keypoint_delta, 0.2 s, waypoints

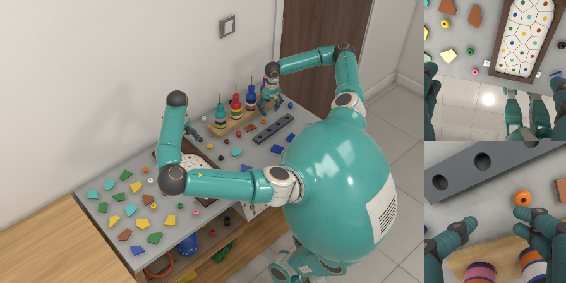R 212 1382 1544, 0 100 0, -93 0 -36, 42, tips 0 -30 146, 12 29 146, -12 29 147. L -156 1182 1121, 0 100 0, 65 0 76, 126, tips 0 75 145, 12 -74 147, -12 -74 147. Base. Camera 1434, -3 71 70, 100 4 0

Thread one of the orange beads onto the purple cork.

R497512497504500500495500498t500500500i500500500m500500500 L501500500500500500500500500 B500500500
